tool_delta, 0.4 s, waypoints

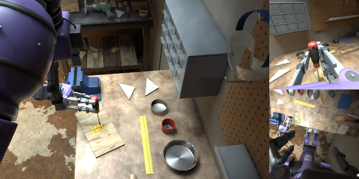R -161 420 408, 0 100 0, 11 0 -99, 128. L -185 864 733, 98 8 -20, -20 -5 -98, 30. Camera 1042, 0 73 69, 100 0 0

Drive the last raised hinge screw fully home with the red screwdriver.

R501500498500500500500 L494490505439493507470
